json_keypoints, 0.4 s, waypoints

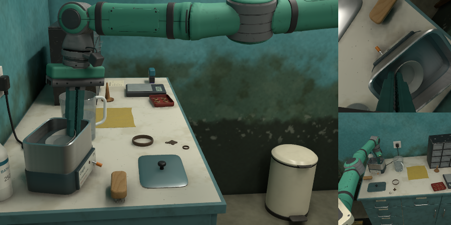R 666 566 110, 3 11 -99, 29 95 11, 4. Camera -44 1097 474, 57 -74 -34, -79 -62 2
{"arm": {"points": [662.5, 553.1, 229.3, 662.0, 554.4, 108.7, 669.1, 577.7, 111.4]}}

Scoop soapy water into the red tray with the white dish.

{"arm": {"points": [660.5, 549.9, 231.3, 662.0, 556.4, 110.9, 668.4, 577.3, 114.2]}}
